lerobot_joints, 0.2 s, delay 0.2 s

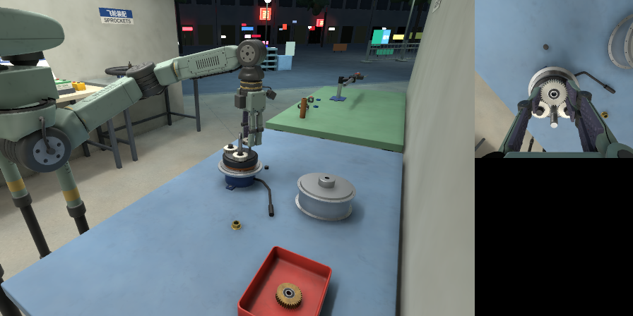R joints -77 108 80 81 74 102 -52, 687 312 944, 0 0 -100, 70 -72 0, 43. Torso joints 571. Base. Camera 851 -433 1234, -24 87 -43, 96 26 0
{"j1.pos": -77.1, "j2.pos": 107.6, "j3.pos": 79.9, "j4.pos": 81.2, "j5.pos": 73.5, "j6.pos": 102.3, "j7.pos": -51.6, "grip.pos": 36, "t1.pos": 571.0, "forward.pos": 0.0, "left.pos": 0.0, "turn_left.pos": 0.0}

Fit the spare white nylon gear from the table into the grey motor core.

{"j1.pos": -77.3, "j2.pos": 107.0, "j3.pos": 80.4, "j4.pos": 81.7, "j5.pos": 74.0, "j6.pos": 101.6, "j7.pos": -51.6, "grip.pos": 28, "t1.pos": 571.0, "forward.pos": 0.0, "left.pos": 0.1, "turn_left.pos": 0.0}
